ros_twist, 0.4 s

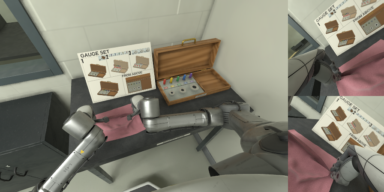R 536 -107 41, 9 4 -100, 99 8 9, 0, tips 16 35 133, 24 49 134, 7 51 135, -11 51 131. L 523 116 77, 10 1 -99, -99 -10 -10, 0, tips 17 -41 134, 24 -49 134, 6 -53 136, -11 -51 131. Base. Head -18 50. Camera 128 -24 670, 61 -20 -77, -31 -95 0

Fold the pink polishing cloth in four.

right_twist: {linear: {x: 0.027, y: -0.001, z: 0.081}, angular: {x: -0.07, y: -0.05, z: 0.04}}
right_gripper: {position: 0.000}
right_thumb: {thumb_x: 0.000, thumb_y: 0.002, thumb_z: -0.001}
right_index: {index_x: 0.000, index_y: 0.000, index_z: 0.000}
right_middle: {middle_x: 0.000, middle_y: 0.000, middle_z: 0.000}
right_ring: {ring_x: 0.000, ring_y: 0.000, ring_z: 0.000}
left_twist: {linear: {x: -0.001, y: 0.000, z: 0.000}, angular: {x: 0.00, y: 0.00, z: 0.00}}
left_gripper: {position: 0.000}
left_thumb: {thumb_x: 0.000, thumb_y: 0.000, thumb_z: 0.000}
left_index: {index_x: 0.000, index_y: 0.000, index_z: 0.000}
left_middle: {middle_x: 0.000, middle_y: 0.000, middle_z: 0.000}
left_ring: {ring_x: 0.000, ring_y: 0.000, ring_z: 0.000}
cmd_vel: {linear: {x: 0.000, y: 0.000}, angular: {z: 0.000}}
head: {pan: 0.00, tilt: 0.00}
